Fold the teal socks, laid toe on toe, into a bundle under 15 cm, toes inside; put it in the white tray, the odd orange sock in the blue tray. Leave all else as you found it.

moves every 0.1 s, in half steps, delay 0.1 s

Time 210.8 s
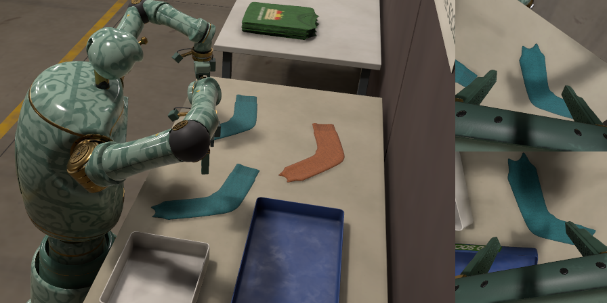C535 R491754608500600500488500599110e485690535 L486755705501600501488500599110e430703752

hold
R498494500 L498494500
R496482499e500494498 L496482499e498490500
R496466499500500498500e497484497 L496466499500500498500e496478499
R496454499e492472498 L496454499e495468497
R498450500e490468500 L498448500e495462495
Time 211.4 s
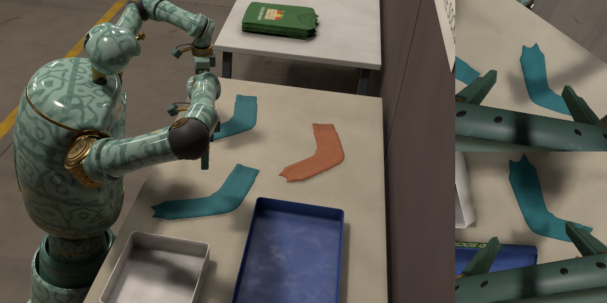C535 R490749607501600500488500599110e484688535 L485750705501600501488499599110e429700752

R500456500e492468500 L500454500e497464495
R500458500e489466502 L500458500e497462495
R498460500e489466502 L498462500e495462495
R498466500e491470502 L498466500e497466497
R500464500e491466502 L500462500e497466497
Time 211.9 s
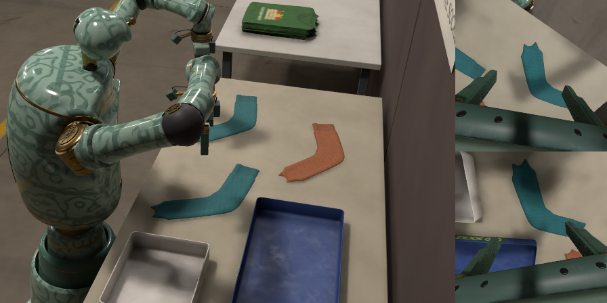C535 R490737607501600500488500599110e482679535 L485738705501600501488499599110e428690750

R500460500e489462502 L500458500e497462495
R498460500e491464502 L500460500e497462495
R500460500e491464502 L500460500e497460495
R502464500e493466503 L500464500e499462496
R500476498e496474501 L500476500e500472498
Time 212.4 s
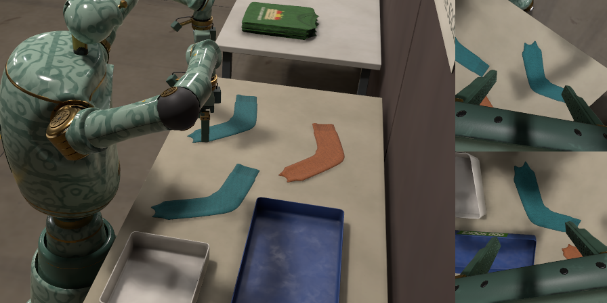C535 R490726608501600501488500599110e479669535 L485727705501600501488499599110e427679749

R502490499500500500500 L502490499
L502498500500500500500
L500500500
R498496501500500500500
hold
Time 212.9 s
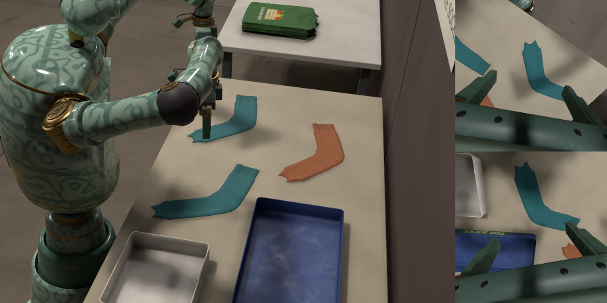C535 R491724607500600500488500599110e479666536 L486725705501600501488499599110e428676749

R498498500
B500503498
B500510495
B500517492
B499524488
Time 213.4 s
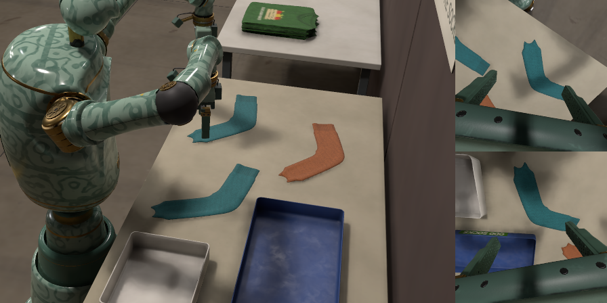C535 R490724609500600501489499599110e478666537 L486725707501600501489499599110e428676750

B499531485
B500538481
B500543479
B500547477
B500551475
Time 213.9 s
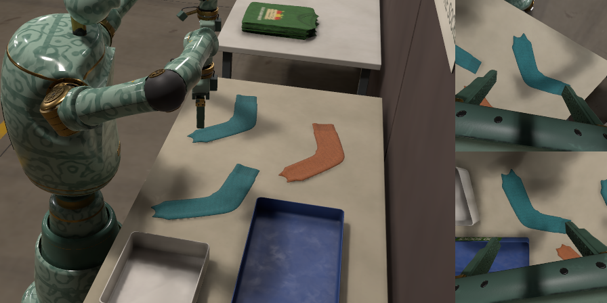C535 R487724622500600500496500600110e471666549 L490725720501600501495499600110e434676766

B499553474
B499555473
B500556472
B500555472
B500553474
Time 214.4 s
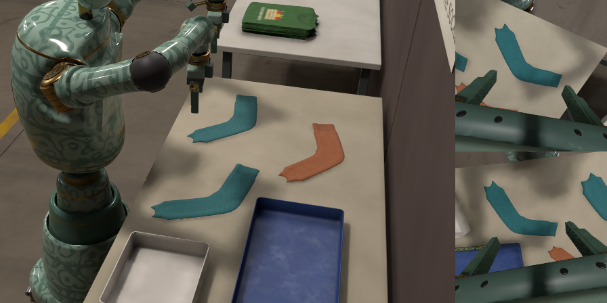C535 R484724641501600500506500600110e460666571 L496725738501600501506499600110e446676789

B500550476
R499498498 B500547477
B500542479
B500536482
B499531485
